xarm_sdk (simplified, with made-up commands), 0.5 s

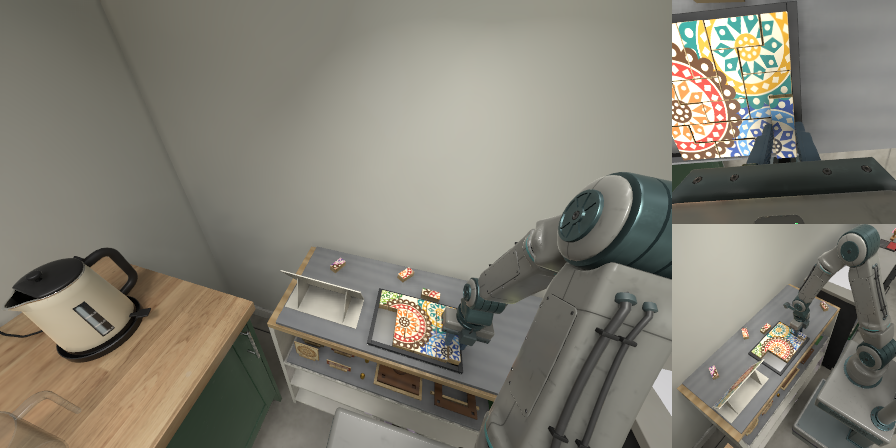R 417 -56 865, 0 0 -100, -3 -100 0, 28. Base. Camera 6 174 1556, 75 22 -62, 28 -96 0
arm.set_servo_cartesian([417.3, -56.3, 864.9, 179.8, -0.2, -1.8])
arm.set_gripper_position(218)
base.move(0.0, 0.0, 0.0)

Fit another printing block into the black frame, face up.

arm.set_servo_cartesian([415.7, -57.0, 855.3, 179.8, -0.3, -1.8])
arm.set_gripper_position(10)
base.move(0.1, 0.0, 0.0)
